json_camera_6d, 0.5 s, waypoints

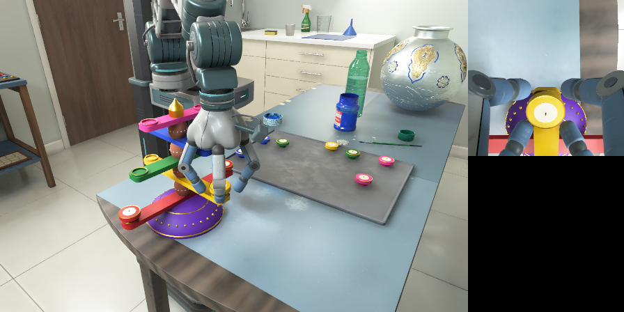R -28 56 627, 1 90 44, -100 3 -4, 52, tips 0 -35 157, 35 0 157, 0 36 157, -35 0 157. Base. Camera 458, -1 -89 -45
{"arm": {"position": [-0.028, 0.056, 0.627], "rotation": [0.043, 0.442, -0.896, -0.999, 0.025, -0.035], "gripper": 0.052, "thumb": [0.000, -0.035, 0.157], "index": [0.035, 0.000, 0.157], "middle": [0.000, 0.036, 0.157], "ring": [-0.035, 0.000, 0.157]}, "base": [0.000, 0.000, 0.000]}

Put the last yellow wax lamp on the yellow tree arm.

{"arm": {"position": [0.038, 0.037, 0.604], "rotation": [0.056, 0.446, -0.893, -0.998, 0.029, -0.048], "gripper": 0.052, "thumb": [0.000, -0.035, 0.157], "index": [0.035, 0.000, 0.157], "middle": [0.000, 0.036, 0.157], "ring": [-0.035, 0.000, 0.157]}, "base": [0.000, 0.000, -0.001]}
